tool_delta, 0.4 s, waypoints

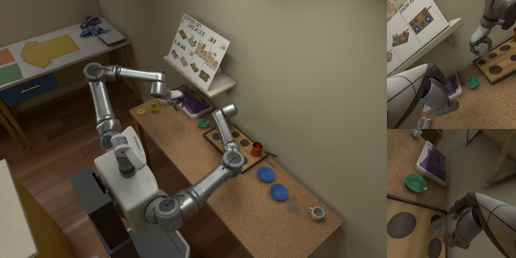R 205 1255 1212, 25 97 2, -13 1 99, 45, tips 13 19 134, 26 80 136, 7 81 135, -11 47 60. L -100 1147 1229, 6 100 6, -74 8 -67, 13, tips 15 -30 134, 16 -72 136, 7 -47 80, -11 -44 72. Base. Camera 1360, -1 74 68, 100 1 0

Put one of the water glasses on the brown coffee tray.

R501536516498499500486t500515497i499492498m500491498r500500500 L500500500501500501499t500500500i500500499m500500500r500501500 B500500500
